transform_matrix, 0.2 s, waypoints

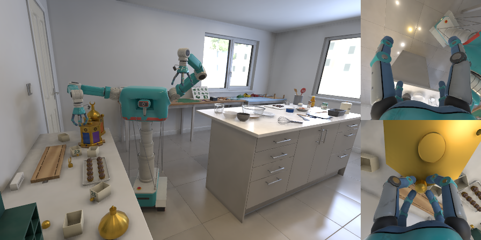R 438 -410 174, 0 0 -100, 93 36 0, 33, tips 0 -23 123, 23 0 123, 0 24 123, -23 0 123. L 378 319 483, 0 0 -100, 0 -100 0, 126, tips 0 73 123, 73 0 123, 0 -73 123, -73 0 123. Base. Camera 1714 241 577, -96 5 -27, 4 100 4
right matrix: -0.362 0.932 0.000 0.438 0.932 0.362 0.005 -0.410 0.005 0.002 -1.000 0.174; gripper: 0.033; thumb: 0.000 -0.023 0.123; index: 0.023 0.000 0.123; middle: 0.000 0.024 0.123; ring: -0.023 0.000 0.123
left matrix: 1.000 0.003 -0.001 0.378 0.003 -1.000 -0.003 0.319 -0.001 0.003 -1.000 0.483; gripper: 0.126; thumb: 0.000 0.073 0.123; index: 0.073 0.000 0.123; middle: 0.000 -0.073 0.123; ring: -0.073 0.000 0.123
base: 0.000 0.000 0.000

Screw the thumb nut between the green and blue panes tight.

right matrix: -0.393 0.919 -0.005 0.438 0.919 0.393 0.004 -0.410 0.006 -0.003 -1.000 0.175; index: 0.022 0.000 0.123
